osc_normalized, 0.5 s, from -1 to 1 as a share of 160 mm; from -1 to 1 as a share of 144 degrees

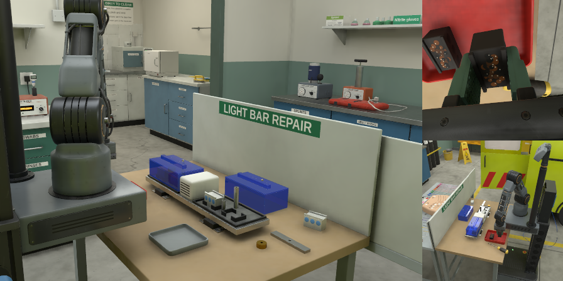R 199 271 94, -5 -9 -99, -100 0 6, 32. Base. Camera -241 -951 513, 57 79 -23, 81 -58 2

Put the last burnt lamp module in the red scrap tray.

[-0.016, 0.011, -0.050, 0.001, -0.001, -0.001, 0.45, 0.000, 0.000, 0.000]
